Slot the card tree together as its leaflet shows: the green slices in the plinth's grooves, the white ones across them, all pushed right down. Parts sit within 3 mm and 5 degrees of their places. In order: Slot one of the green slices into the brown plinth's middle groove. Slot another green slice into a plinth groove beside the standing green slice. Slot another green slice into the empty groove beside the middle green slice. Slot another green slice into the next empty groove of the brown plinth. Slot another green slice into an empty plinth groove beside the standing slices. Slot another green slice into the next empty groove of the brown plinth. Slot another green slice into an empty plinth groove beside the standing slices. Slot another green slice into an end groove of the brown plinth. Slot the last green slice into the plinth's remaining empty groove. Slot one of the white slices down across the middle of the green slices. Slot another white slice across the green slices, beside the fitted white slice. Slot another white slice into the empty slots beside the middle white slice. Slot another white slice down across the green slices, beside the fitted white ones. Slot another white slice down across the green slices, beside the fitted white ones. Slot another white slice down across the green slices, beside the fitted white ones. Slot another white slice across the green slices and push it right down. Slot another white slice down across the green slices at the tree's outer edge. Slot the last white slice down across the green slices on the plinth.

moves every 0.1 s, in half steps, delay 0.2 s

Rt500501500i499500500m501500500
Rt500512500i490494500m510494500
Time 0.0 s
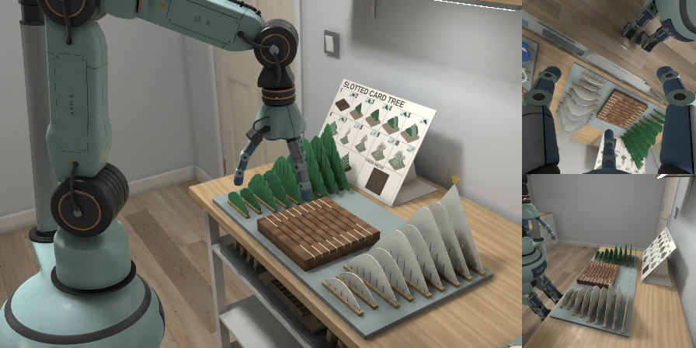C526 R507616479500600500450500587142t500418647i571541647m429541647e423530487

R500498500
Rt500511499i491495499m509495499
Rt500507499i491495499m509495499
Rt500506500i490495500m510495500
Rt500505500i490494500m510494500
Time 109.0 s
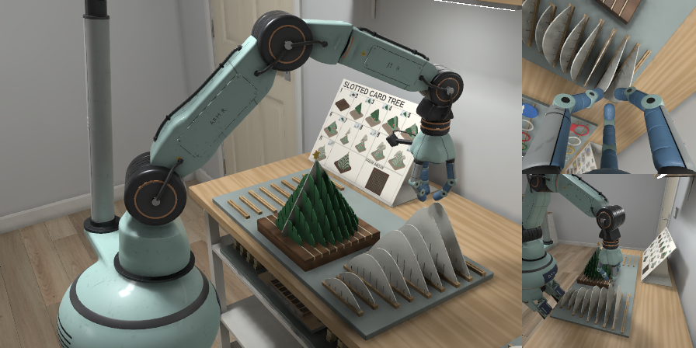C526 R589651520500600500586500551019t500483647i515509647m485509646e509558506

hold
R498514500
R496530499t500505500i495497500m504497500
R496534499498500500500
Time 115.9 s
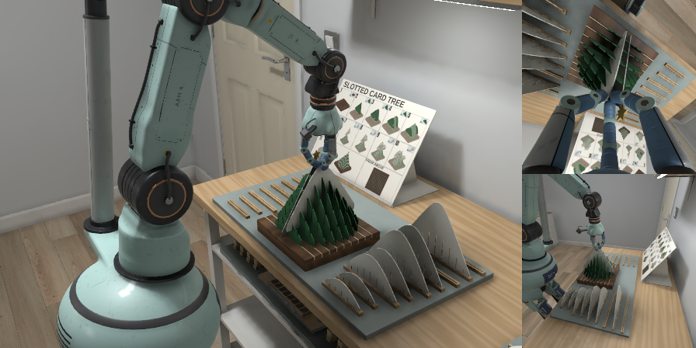C526 R532642551498600508449492586009t500486647i509507646m490507645e471535506

hold
Rt500501500
Rm499500500
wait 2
R503510495504500507500
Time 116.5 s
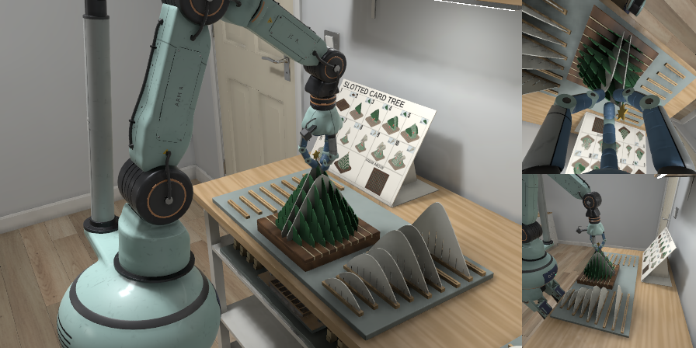C526 R532642551498600508449492586014t500485646i513508646m487508646e471535506

R507520489509498512500
R509524490511498513500
R507522489512500509500
R504518493509500504500
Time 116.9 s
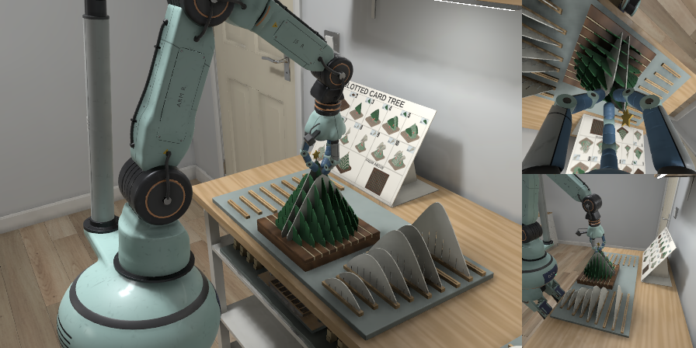C526 R533645550491599514449484585014t500485646i513508646m487508646e474536507

R501514496
R500508500
hold
R500488500
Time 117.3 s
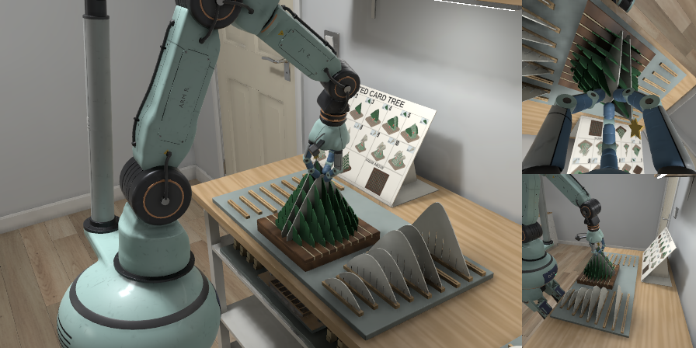C526 R533648549489598518450479584015t500485646i513508646m487508646e476537507

R502472499500504500500t500497500i503501500m498501500
R512454494498512500500
R524442487496522499500i502501500
R539444480497530497500
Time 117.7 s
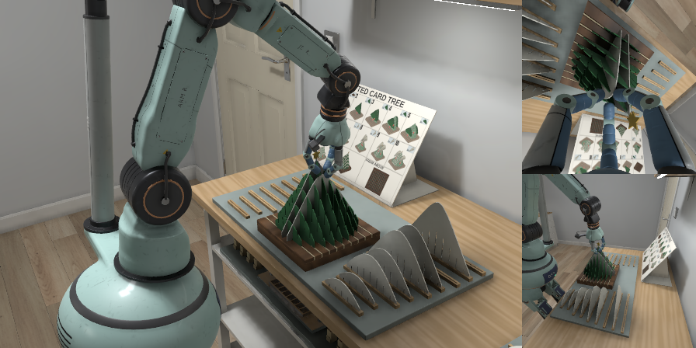C526 R534643548490598518453480586018t500483646i515509646m486508646e474536505

R549454476497534497500
R553464475494534499500
R555472476494536499500
R552480477496536499500
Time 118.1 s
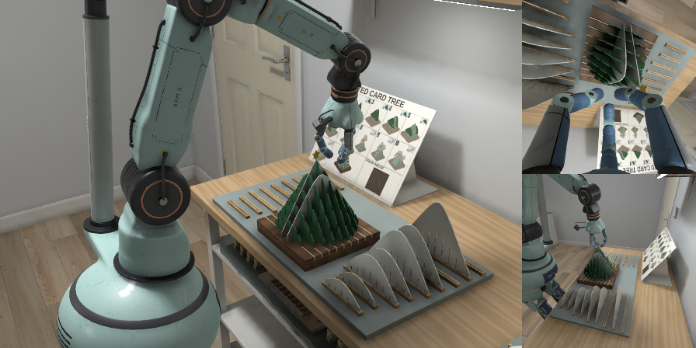C526 R544632543496599516475483595020t500482646i515509646m485509646e473535503

R552482477496536499500
R552488479494534499500
R552494481494534499500
R551500483496534499500
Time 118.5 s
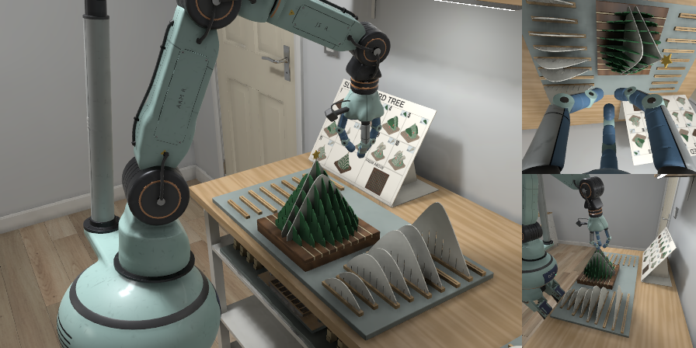C526 R556628538500599513502487599020t500482646i515509646m485509646e478537504

R551504483496534501500
R551508483496534501500
R553512485494534501500
R553516485494536501500
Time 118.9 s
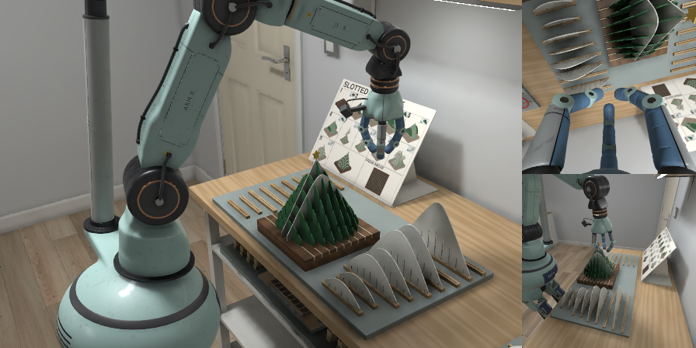C526 R567629534502599510527490596020t500482646i515509646m485509646e486541505

R550518487496536501500
R551520485496534501500
R551524485496534501500
R553528485498534501500
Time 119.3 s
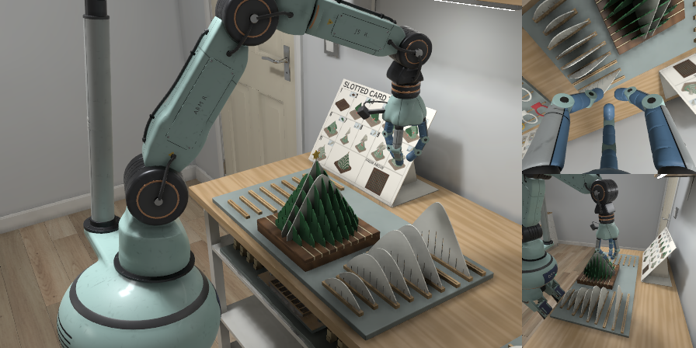C526 R579632531503600505552494585020t500482646i515509646m485509646e496547507

R553530485498534501500
R553536485496534501500
R550540487496532501500
R542544489498530501500
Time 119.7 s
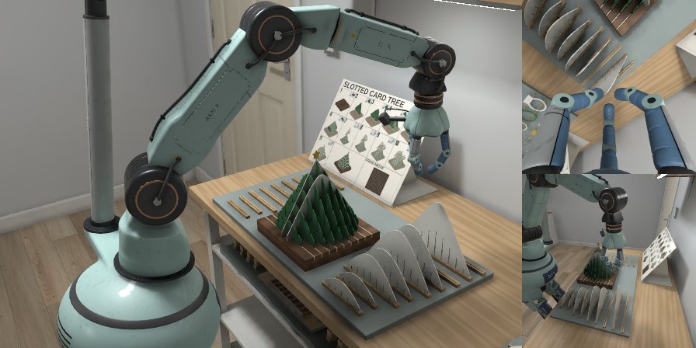C526 R590639528502600502573497569020t500482646i515509646m485509646e507556508

R533546491498526501500
R522542495500518502500
R511536496500514500500
R504520499
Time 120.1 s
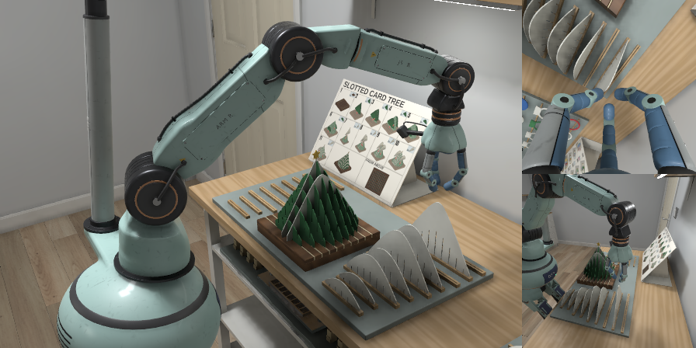C526 R597649526500600500584500554020t500482646i515509646m485509646e515565508

R500506500
hold
hold
R498516500
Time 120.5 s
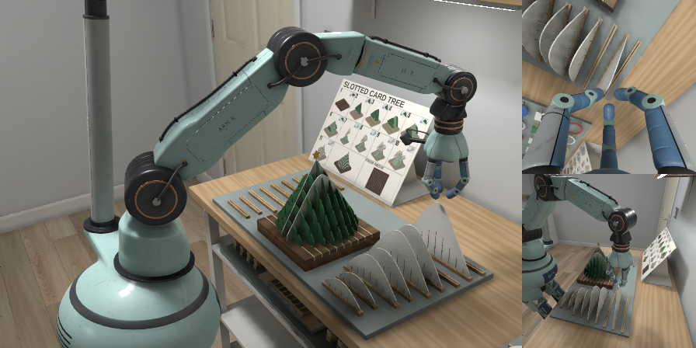C526 R598651525501600500586499551020t500482646i515509646m485509646e516566508

R496530499t500504500i497498500m504498500
R498534500
R498528500t500504500i497498500
R498516500t500504500i496498500m504498500
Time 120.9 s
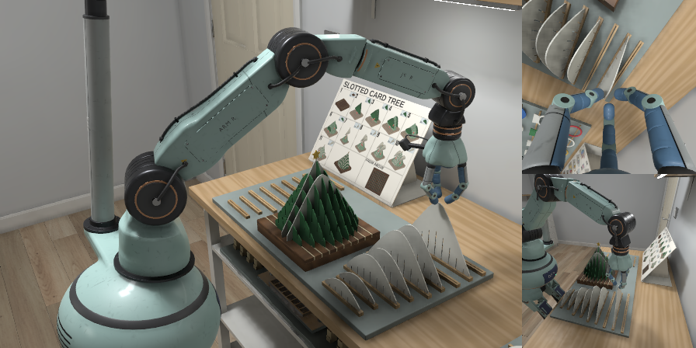C526 R597656525501600500586499551015t500485646i514508646m487508646e516567509

Rt500504500i496498500m504498500
Rt500504500i496498500m504498500
Rt500504500i496497500m504497500
Rt500501500i496497500m504497500
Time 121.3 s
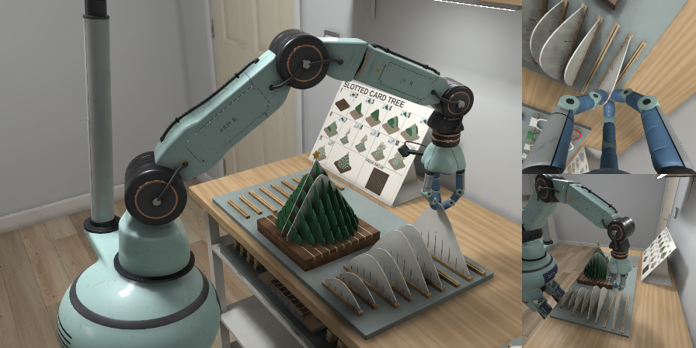C526 R597658525501600500586499551006t500489646i510506646m491506647e517567509

R500498498t500499500i496497500m500499500
R500486500500502502500t500501499m501499499
R498468501500504502500t500506498i496497497m505497497
R488444507500510500500t500509496i492495494m510494494
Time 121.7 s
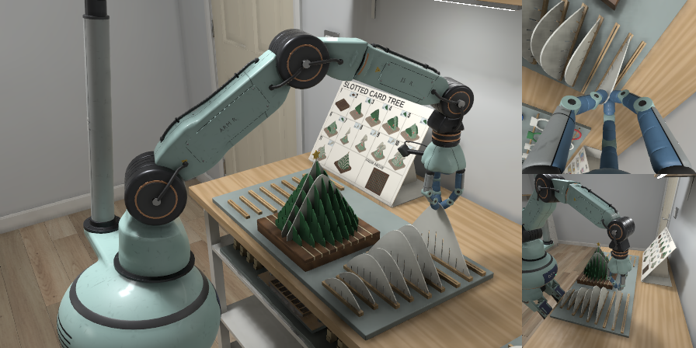C526 R597657525500600500586500550004t500488647i507504647m492505647e517567509

R474428515500518500500t500510496i490494493m512493493
R460420524498526501500t500508496
R450418530498532501500
R447422533500534502500
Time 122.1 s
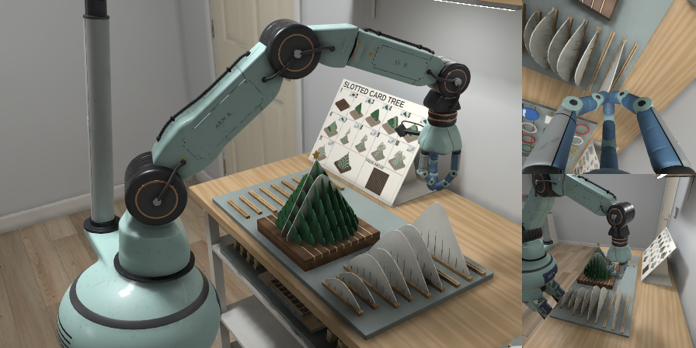C526 R592643528500600500592500539000t500493646i506503646m494503646e510560509

R447426533501536502500
R450432531501536504500
R450436530499534504500t500502499i497498498m504498498
R450440531499534504500
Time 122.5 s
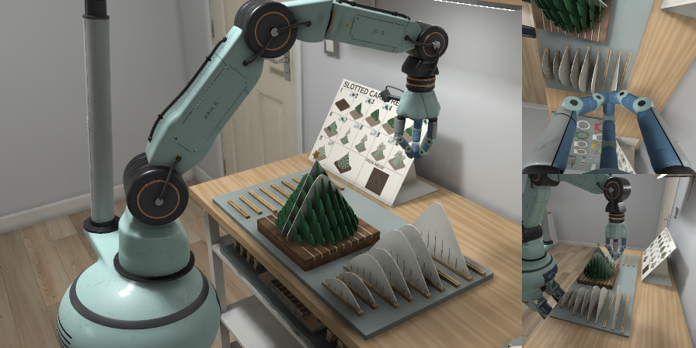C526 R581626535499600500599501513000t500493646i506503646m494503646e499550510

R452442530501536502500t500502499m503498498
R452442530501536502500t500502499i497498498
R452442530499536504500
R452442530499536504500
